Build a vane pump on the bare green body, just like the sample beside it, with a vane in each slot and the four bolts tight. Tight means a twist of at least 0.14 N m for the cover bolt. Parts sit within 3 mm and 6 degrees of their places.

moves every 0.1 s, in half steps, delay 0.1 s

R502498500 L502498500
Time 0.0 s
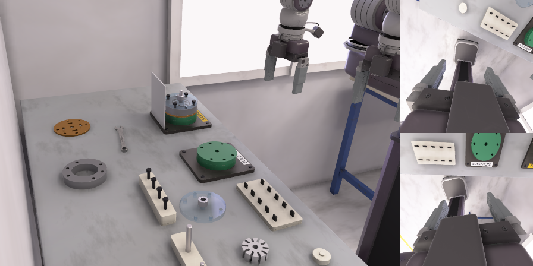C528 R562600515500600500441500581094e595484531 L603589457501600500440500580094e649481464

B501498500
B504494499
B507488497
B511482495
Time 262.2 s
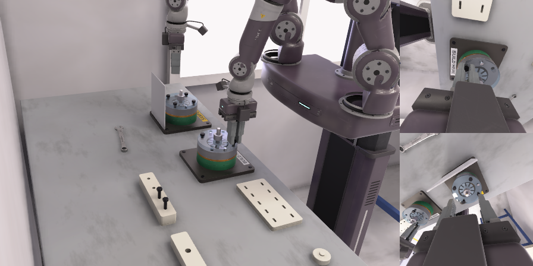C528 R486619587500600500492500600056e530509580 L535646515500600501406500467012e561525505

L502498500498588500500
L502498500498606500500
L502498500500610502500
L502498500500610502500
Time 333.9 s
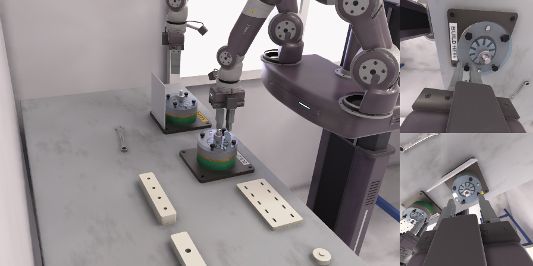C528 R486619587500600500492500600056e530509580 L528645531500600500404500471012e560528514

hold
L506498499500504500500
L506498499500524500500
L506498499500548500500
L504498499500578500500
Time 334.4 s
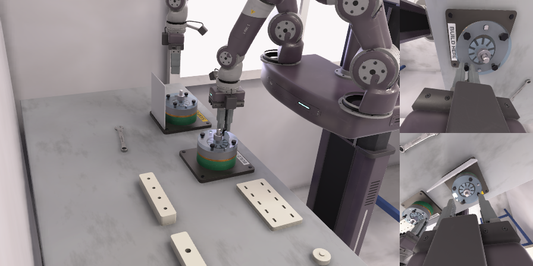C528 R486619587500600500492500600056e531509580 L528645531500600500402500478012e560528514

L504498499500600500500
L504498499500610500500
L504498499500612500500
L504498499500612500500
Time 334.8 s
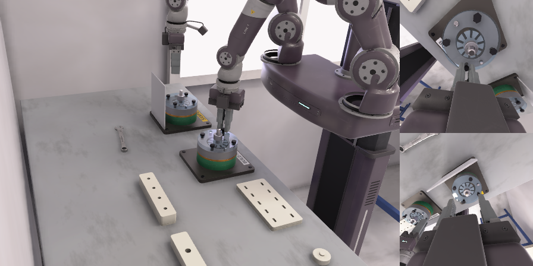C528 R486619587500600500492500600056e531509580 L528645531501600501411500545012e560528514

L504498499500612500500
L504498499500610502500
L504498499500610502500
L504498499500612500500
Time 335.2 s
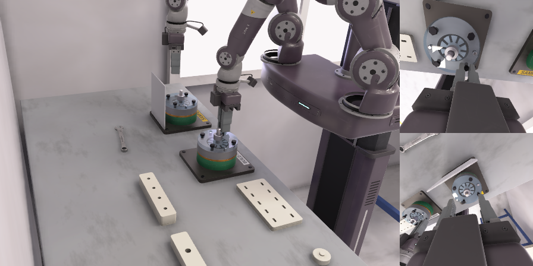C528 R486619587500600500492500600056e531509580 L528645531501600501473500596012e560528514

L504498501500612500500
L504498501500612502500
L504498501500610502500
L504498501500610500500
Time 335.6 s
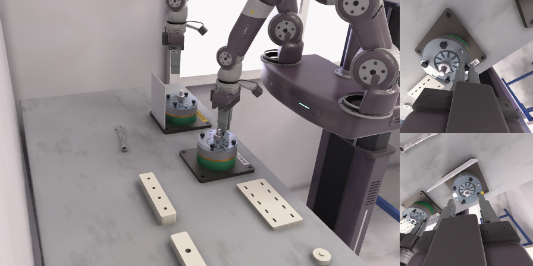C528 R486619587500600500492500600056e531509580 L528645531501600501555499584012e560528514

L504498501500612500500
L504498501500612502500
L504498501500612502500
L504498501500612502500
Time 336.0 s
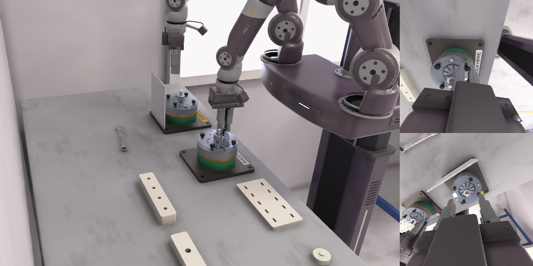C528 R486619587500600500492500600056e531509580 L528645531501600501599499516012e560528514

L504498501500610502500
L504498501500610502500
L504498501500610500500
L506498501500610500500
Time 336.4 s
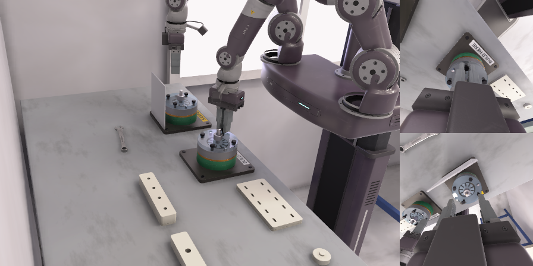C528 R486619587500600500492500600056e531509580 L528645531501600500578500437012e560528514

L506498501500610502500
L506498501500596500500
L506498501500580500500
L506498501502560500500
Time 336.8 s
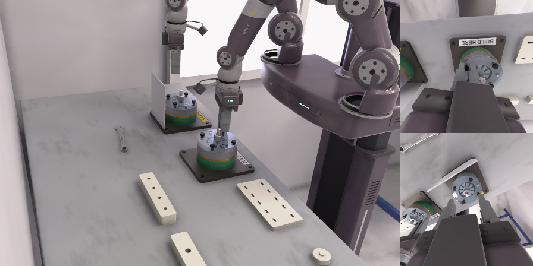C528 R486619587500600500492500600056e531509580 L528645531500600500510500401012e560528514

L506498501502542500510
L506498501500522500508
hold
hold
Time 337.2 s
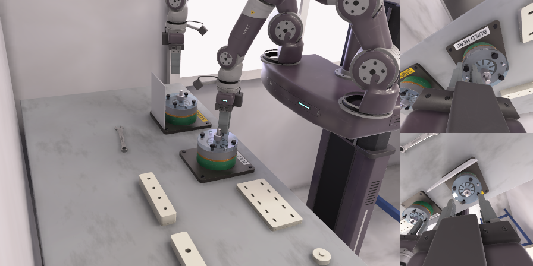C528 R486619588500600500492500600056e531509580 L528645531500600500477500403020e560528514

L500500498502498500500
L500500498502484500500
L502498498500466500500
L504496497500440500500
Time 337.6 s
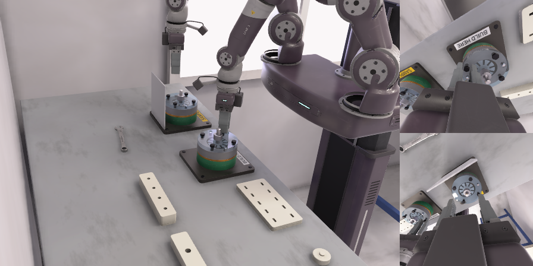C528 R486619587500600500492500600056e530509580 L528645531501600501481501402020e560528514

L504498499500418500500
L502500500500404500500
L502498500500394500500
L502498500500390498500
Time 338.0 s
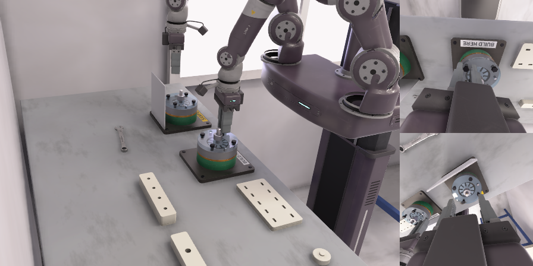C528 R486619588500600500492500600056e530509580 L528645531500600501537500407020e560528514

L502498500500390498500
L504498497500390500500
L504498497500390500500
L504500499500390500500
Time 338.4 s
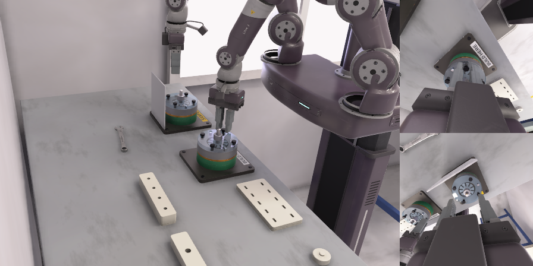C528 R486619587500600500492500600056e530509580 L528645531501600500593500464020e560528514

L502500500500390500500
L502498500500388500500
L502498500502390500500
L504498499502390498500
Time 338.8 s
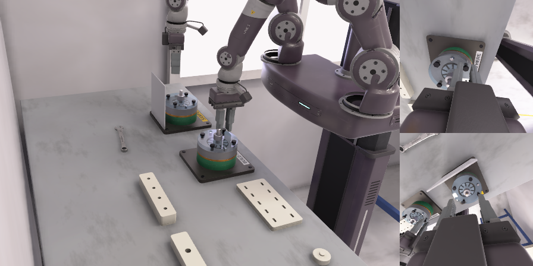C528 R486619587500600500492500600056e530509580 L528645531500600500590500545020e560528514

L504498497500390498500
L502498498500390500500
L502498500500392500500
L502498500500390500500
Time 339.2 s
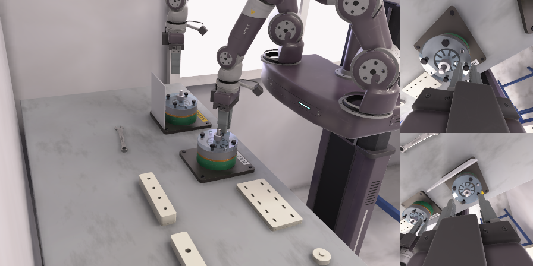C528 R486619587500600500492500600056e530509580 L528645531501600500529500596020e560528514

L502500500500390500500
L504500499502390500500
L504498499502388500500
L502498500500390500500
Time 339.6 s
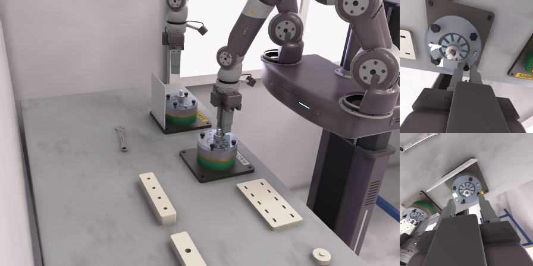C528 R486619588500600500492500600056e530509580 L528645531501600500449500586020e560528514

L502498500500390500500
L502498500500390500500
L502498498500396500500
L502498500500412500500
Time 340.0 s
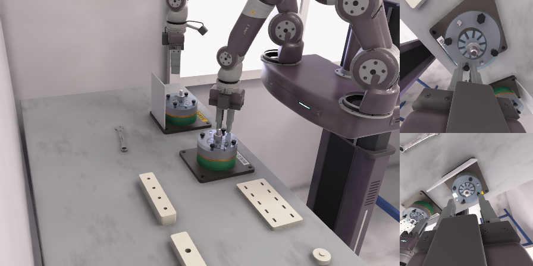C528 R486619588500600500492500600056e530509580 L528645531501600500402501520020e560528514

L502498500500436500500
L502498500500468500500
L502498500500488500500
hold
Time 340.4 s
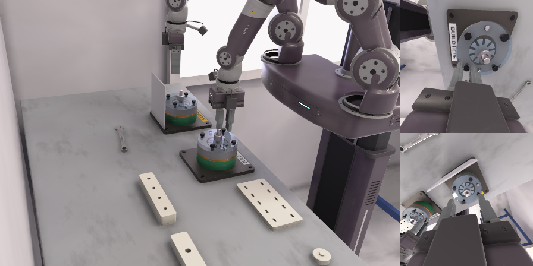C528 R486619587500600500492500600056e530509580 L528645531501600500404501472020e560528514

hold
L504498497500502502480
hold
hold
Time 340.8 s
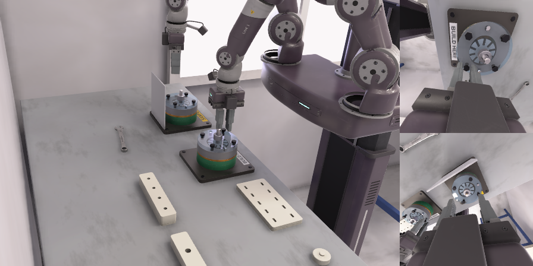C528 R486619587500600500492500600056e530509580 L528645531500600500404501471012e560528514

hold
L504498499500504500500
L504498499500524500500
L504498499500548500500
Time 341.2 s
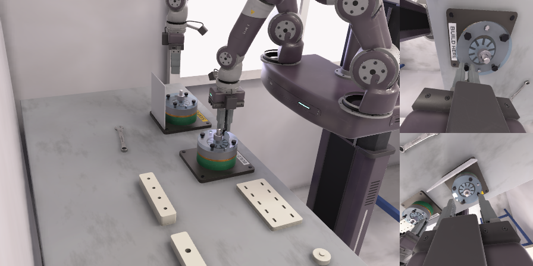C528 R486619587500600500492500600056e531509580 L528645531500600500403500475012e560528514

L504498499500572500500
L504498499500592500500
L504498499500600500500
L504498499500600500500
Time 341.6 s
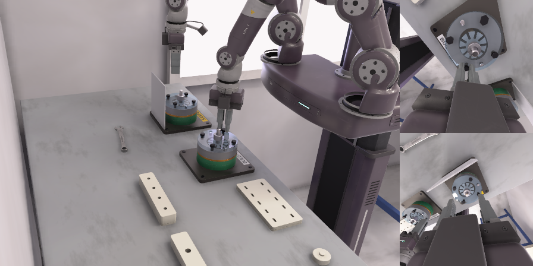C528 R486619587500600500492500600056e531509580 L528645531501600500406500533012e560528514

L504498499500600500500
L504498499500602502500
L504498499500602502500
L504498499500602500500
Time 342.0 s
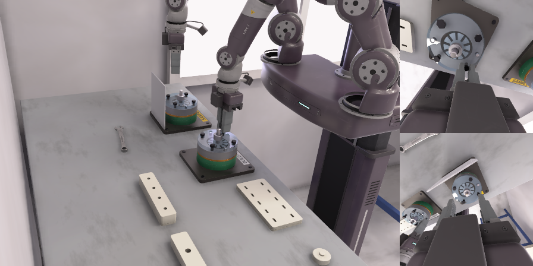C528 R486619587500600500492500600056e531509580 L528645531500600501454500589012e560528514

L504498499500602500500
L504498499500602500500
L504500499500602500500
L504500499500602502500
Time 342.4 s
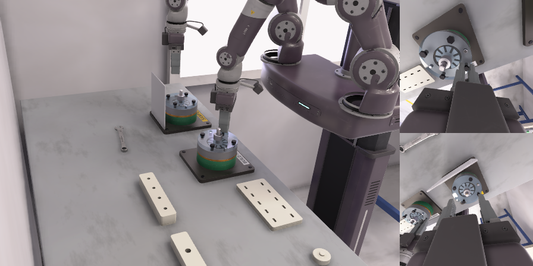C528 R486619587500600500492500600056e531509580 L528645531501600501529499596012e560528514

L504500499500602502500
L504500499500602500500
L504500499498602500500
L504500501500602502500
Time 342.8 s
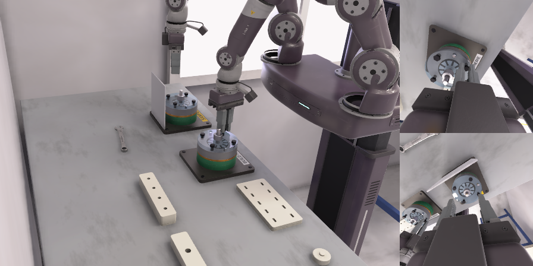C528 R486619587500600500492500600056e530509580 L528645531501600501587499549012e560528514

L504500501500602500500
L504500501500602500500
L504500501500602502500
L504500501500600502500
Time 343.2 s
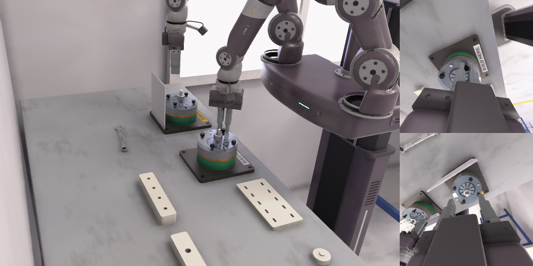C528 R486619587500600500492500600056e530509580 L528645531501600500594499465012e560528514

L504500501500602500500
L504500501500602500500
L504500501500602500500
L504500501500600500500
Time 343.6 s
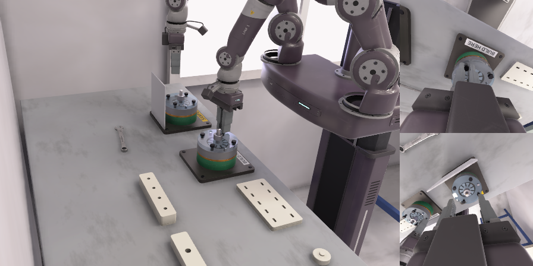C528 R486619587500600500492500600056e530509580 L528645531501600500552500415012e560528514

L504500501500592500500
L506500499500578500500
L506500499502560500500
L506500499500542500510
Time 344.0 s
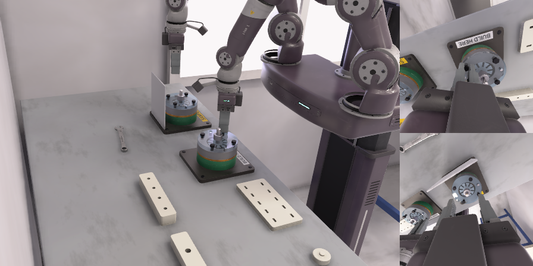C528 R486619588500600500492500600056e530509580 L528645531501600500491500400012e560528514

L506500499500522500508
L504498499502504500500
L502498498502484500500
L502498498500466500500
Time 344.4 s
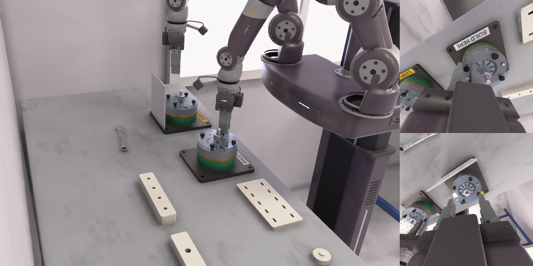C528 R486619588500600500492500600056e531509580 L528645531501600501478501402020e560528514

L502498498500440500500
L502498500500418500500
L502498500500402500500
L502500500500394500500
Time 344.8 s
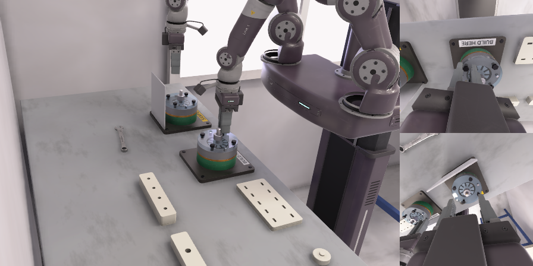C528 R486619588500600500492500600056e530509580 L528645531501600501528500404020e560528513

L504500499500392500500
L504498499500390500500
L502498500500388500500
L502498500500392498500
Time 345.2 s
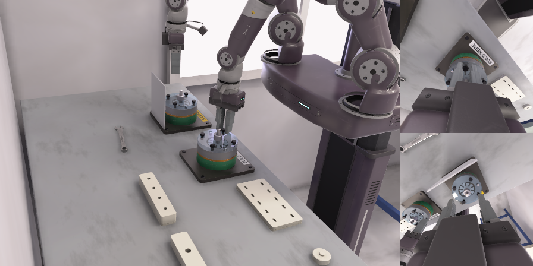C528 R486619587500600500492500600056e530509580 L528645531500600501593500464020e560528514

L502498498500390498500
L502498498500390500500
L504498499500392500500
L504498499500390500500
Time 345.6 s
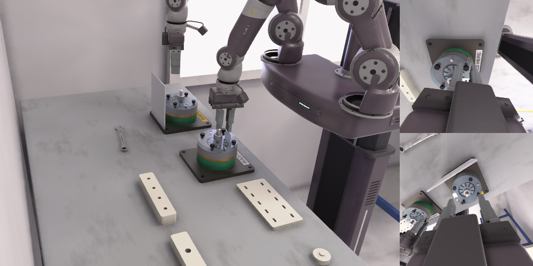C528 R486619587500600500492500600056e530509580 L528645530501600500594499534020e560528514

L502498500500388500500
L502500500502390500500
L502500500502390500500
L504498497500390500500
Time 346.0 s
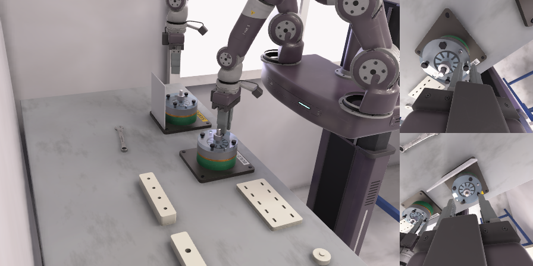C528 R486619588500600500492500600056e530509580 L528645531501600501538499593020e560528514

L504498499500390500500
L502498500500392500500
L502498500502392500500
L502498500502390500500
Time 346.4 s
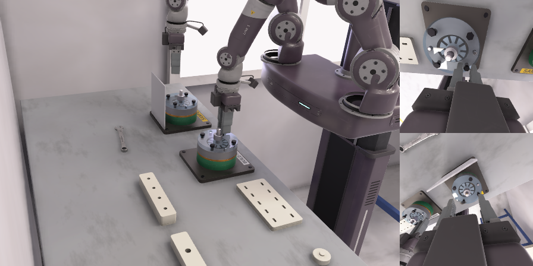C528 R486619588500600500492500600056e530509580 L528645531501600500458500591020e560528514

L502498500500392500500
L502498500500390500500
L502498500500388500500
L502498498500392500500
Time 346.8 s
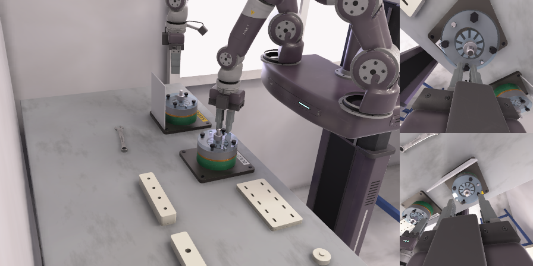C528 R486619587500600500492500600056e530509580 L528645531501600500405500531020e560528514

L502498498502412500500
L504498499502438500500
L504500499500468500500
L502500500500490500500
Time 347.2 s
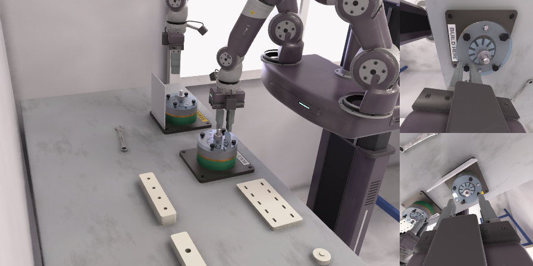C528 R486619587500600500492500600056e530509580 L528645531501600501404501473020e560528514

L502498500
hold
L502498500500500500480
hold
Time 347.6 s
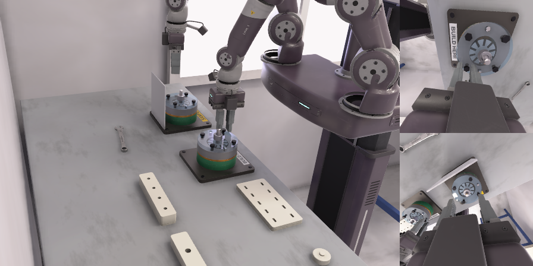C528 R486619588500600500492500600056e530509580 L528645531501600501404501472020e560528514

hold
hold
L504498499500504500500
L504498499500524500500
L504498499500548500500
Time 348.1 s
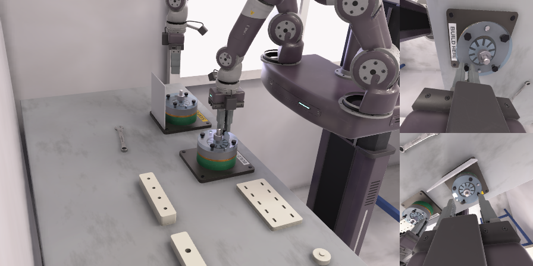C528 R486619587500600500492500600056e530509580 L528645531501600501403501475012e559528514

L504498499500578502500
L504498499500598502500
L504498499500608500500
L504498499500612500500
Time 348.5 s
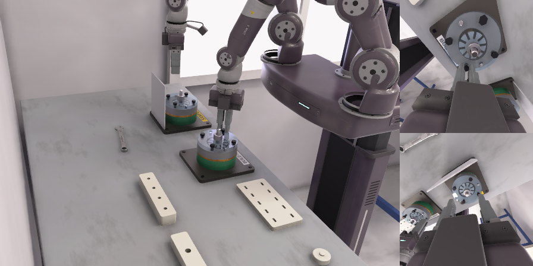C528 R486619587500600500492500600056e531509580 L528645531501600501407500536012e560528514

L504498499500610500500
L504498499500610500500
L504498499500612502500
L504498499500610502500
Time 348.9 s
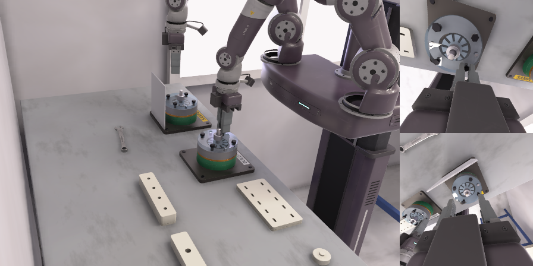C528 R486619587500600500492500600056e531509580 L528645531501600501474499596012e560528514

L504498499500610500500
L504498499498610500500
L504498499500612502500
L504498499500612500500
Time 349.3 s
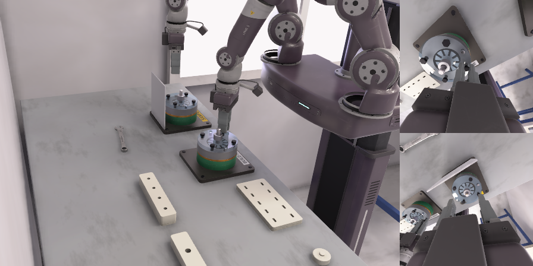C528 R486619587500600500492500600056e531509580 L528645531501600501545499589012e560528514

L504498499498610500500
L504498499500610502500
L504498499500610502500
L504498499500612502500
